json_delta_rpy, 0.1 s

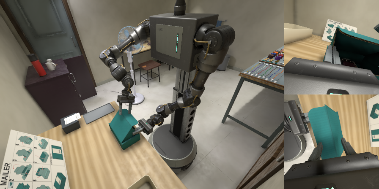R 479 -25 976, 41 29 -87, 91 -2 42, 61. L 492 93 891, 99 5 13, 4 -100 4, 2. Base. Camera 690 583 1584, -41 -69 -60, -83 56 -8

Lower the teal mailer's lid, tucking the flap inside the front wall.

{"right": {"position": {"x": 3.7, "y": -0.2, "z": -6.2}, "grip": 0.52}, "left": {"grip": 0.00}}
